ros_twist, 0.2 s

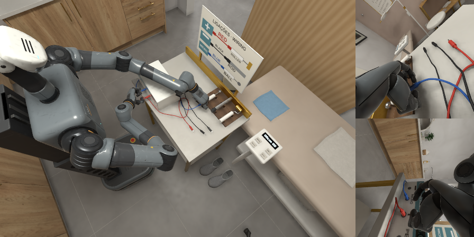R 360 116 883, 72 11 -69, 4 98 20, 10, tips 17 28 108, 26 65 109, 6 44 74, -13 41 66. L 674 -88 833, 21 2 -98, -39 92 -6, 9, tips 17 -29 107, 25 -64 109, 6 -44 76, -13 -40 66. Base. Camera 293 -487 1827, 19 35 -92, 88 -47 0

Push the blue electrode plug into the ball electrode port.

right_twist: {linear: {x: 0.000, y: 0.000, z: 0.000}, angular: {x: 0.00, y: 0.00, z: 0.00}}
right_gripper: {position: 0.010}
right_thumb: {thumb_x: 0.000, thumb_y: 0.000, thumb_z: 0.000}
right_index: {index_x: 0.000, index_y: 0.000, index_z: 0.000}
right_middle: {middle_x: 0.000, middle_y: 0.000, middle_z: 0.000}
right_ring: {ring_x: 0.000, ring_y: 0.000, ring_z: 0.000}
left_twist: {linear: {x: 0.003, y: -0.003, z: 0.011}, angular: {x: -0.03, y: 0.03, z: 0.00}}
left_gripper: {position: 0.009}
left_thumb: {thumb_x: 0.000, thumb_y: 0.000, thumb_z: 0.000}
left_index: {index_x: 0.000, index_y: 0.000, index_z: 0.000}
left_middle: {middle_x: 0.000, middle_y: 0.000, middle_z: 0.000}
left_ring: {ring_x: 0.000, ring_y: 0.000, ring_z: 0.000}
cmd_vel: {linear: {x: 0.000, y: 0.000}, angular: {z: 0.00}}
